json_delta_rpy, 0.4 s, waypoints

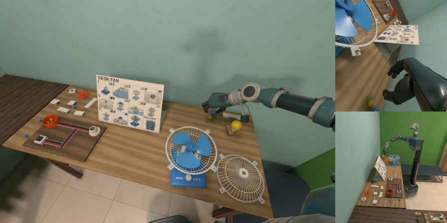R 541 -331 202, 32 -11 -94, 40 92 3, 38, tips 15 20 124, 23 73 125, 6 73 125, -10 40 65, -21 39 59. Base. Camera 130 -20 726, 65 -12 -75, -19 -98 0

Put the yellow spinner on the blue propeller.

{"arm": {"position": {"x": 59.4, "y": -54.7, "z": -55.6}, "rotation": {"roll": 6.1, "pitch": 5.5, "yaw": -21.5}, "grip": 0.44, "thumb": {"thumb_x": 0.0, "thumb_y": -2.6, "thumb_z": 0.4}, "index": {"index_x": 0.0, "index_y": 2.0, "index_z": 0.4}, "middle": {"middle_x": 0.0, "middle_y": 1.4, "middle_z": 0.4}, "ring": {"ring_x": 0.0, "ring_y": 0.0, "ring_z": 1.3}, "little": {"little_x": 0.3, "little_y": -0.2, "little_z": 0.5}}}
